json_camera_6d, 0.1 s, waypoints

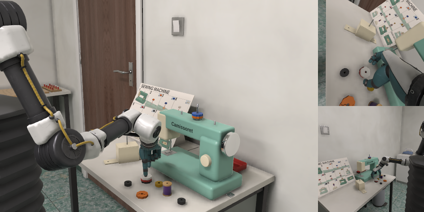R -48 232 1140, -1 97 25, 3 -24 97, 58, tips 15 10 124, 24 83 126, 7 84 126, -10 40 66, -21 39 59. Base. Camera 559, 1 -97 -24
{"arm": {"position": [-0.048, 0.232, 1.140], "rotation": [-1.000, -0.012, 0.025, 0.028, -0.245, 0.969], "gripper": 0.058, "thumb": [0.015, 0.010, 0.124], "index": [0.024, 0.083, 0.126], "middle": [0.007, 0.084, 0.126], "ring": [-0.010, 0.040, 0.066], "little": [-0.021, 0.039, 0.059]}, "base": [0.000, 0.000, 0.000]}

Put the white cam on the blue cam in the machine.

{"arm": {"position": [-0.047, 0.232, 1.139], "rotation": [-1.000, -0.012, 0.026, 0.028, -0.245, 0.969], "gripper": 0.059, "thumb": [0.015, 0.010, 0.125], "index": [0.024, 0.084, 0.126], "middle": [0.007, 0.083, 0.125], "ring": [-0.010, 0.040, 0.066], "little": [-0.021, 0.039, 0.059]}, "base": [0.000, 0.000, 0.000]}
